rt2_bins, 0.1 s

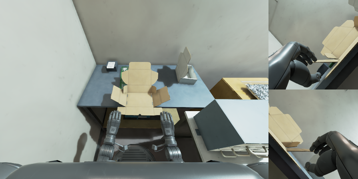R 333 -206 46, 91 -14 -39, 41 27 87, 31, tips 15 24 124, 21 69 126, 4 70 125, -12 70 122, -28 72 109. L 339 119 46, 91 4 -41, -41 30 -86, 30, tips 15 -24 124, 22 -69 125, 4 -69 125, -12 -70 121, -28 -72 109. Base. Head 0 50. Camera 63 0 664, 65 0 -76, 0 -100 0

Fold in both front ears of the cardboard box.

0 126 130 123 141 129 128 173 128 128 128 128 128 128 128 128 128 128 128 128 128 128 128 126 126 123 114 130 132 175 128 128 128 128 128 128 128 128 128 128 128 128 128 128 128 128 128 128 128 128
